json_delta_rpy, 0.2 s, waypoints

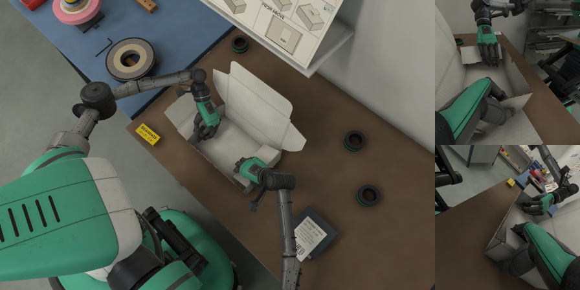R 456 -80 25, 1 3 -100, -6 100 2, 60, tips 15 17 124, 20 97 125, 4 87 126, -12 91 121, -28 98 106. L 447 154 34, -59 0 -81, -4 100 3, 0, tips 18 -35 124, 20 -48 125, 5 -49 124, -13 -49 122, -28 -49 109. Base. Camera 235 -327 1183, 19 33 -92, 71 -70 -11

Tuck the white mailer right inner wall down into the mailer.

{"right": {"position": {"x": -0.7, "y": 0.1, "z": -4.8}, "rotation": {"roll": 1.4, "pitch": 0.4, "yaw": 0.2}, "grip": 0.47, "thumb": {"thumb_x": 0.1, "thumb_y": 31.9, "thumb_z": -8.0}, "index": {"index_x": 1.8, "index_y": -19.8, "index_z": 2.9}, "middle": {"middle_x": 0.0, "middle_y": -0.2, "middle_z": 0.0}, "ring": {"ring_x": 0.0, "ring_y": 0.1, "ring_z": 0.0}, "little": {"little_x": 0.1, "little_y": -1.0, "little_z": 0.5}}, "left": {"position": {"x": 3.6, "y": 3.9, "z": 4.5}, "rotation": {"roll": 0.0, "pitch": 0.9, "yaw": 0.2}, "grip": 0.01, "thumb": {"thumb_x": 0.0, "thumb_y": 1.0, "thumb_z": 0.0}, "index": {"index_x": 0.0, "index_y": -1.0, "index_z": 0.0}, "middle": {"middle_x": 0.0, "middle_y": -1.0, "middle_z": 0.0}, "ring": {"ring_x": 0.0, "ring_y": -1.0, "ring_z": 0.0}, "little": {"little_x": 0.4, "little_y": -0.3, "little_z": 0.8}}, "base": {"forward": 0.0, "left": -0.1, "turn_left": 0.0}}
